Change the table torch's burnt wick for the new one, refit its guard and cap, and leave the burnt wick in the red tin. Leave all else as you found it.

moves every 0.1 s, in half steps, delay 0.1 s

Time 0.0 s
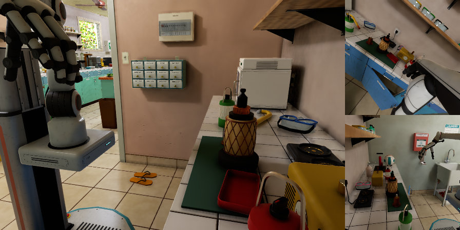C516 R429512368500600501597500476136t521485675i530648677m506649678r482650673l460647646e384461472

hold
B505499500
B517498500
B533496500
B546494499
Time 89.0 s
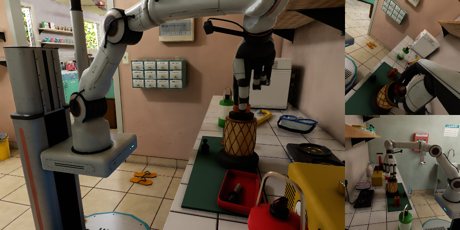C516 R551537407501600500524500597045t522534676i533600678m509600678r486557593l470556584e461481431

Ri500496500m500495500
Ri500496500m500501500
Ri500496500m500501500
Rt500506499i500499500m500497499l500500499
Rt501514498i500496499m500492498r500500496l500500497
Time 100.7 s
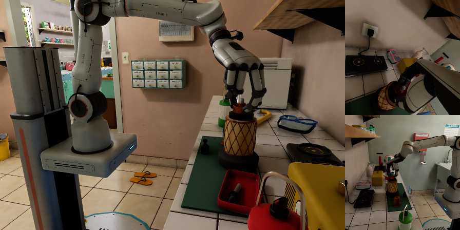C516 R550538407501600500539500408039t521536676i534596678m509596678r486561579l469560573e431462459

R500498500501576502500
R500498500499574503500t504519496
R500498500501574504500
R498498501501566502500
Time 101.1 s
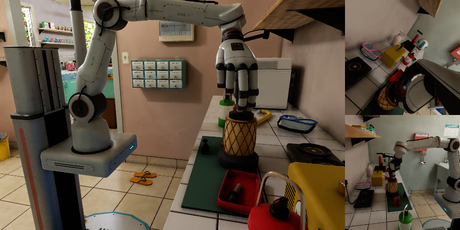C516 R551538407501600500483500401039t521536676i534596678m509596678r486561579l469560573e448467458

R498498501501556502500t503518496m499492497
R498498501501536502500t501509498i499495499m500496499
Rt499500500i500499500m501500500
Rt500499500i500501500m500501500
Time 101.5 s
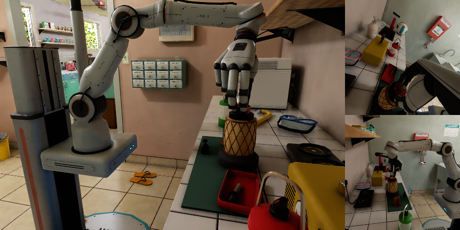C516 R551538407501600499445500417039t522536676i534596678m509596678r486561579l469560573e461474455

Rt500499500i500502500m500502500
Rt500498500i500502500m500502500
Rt500497500i500503500m500503500
hold
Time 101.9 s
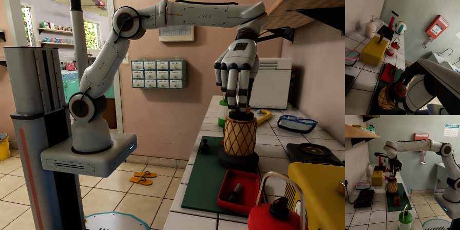C516 R551538407500600500444500417044t522534677i534599678m509599678r486561579l469560573e462475455

Rt500499500r500498503l501498503
Rr500496505l500498504
Ri499500500r500497509l501497507
R499498498500486500500t500495500i499506500m500506500r500499508l500499505
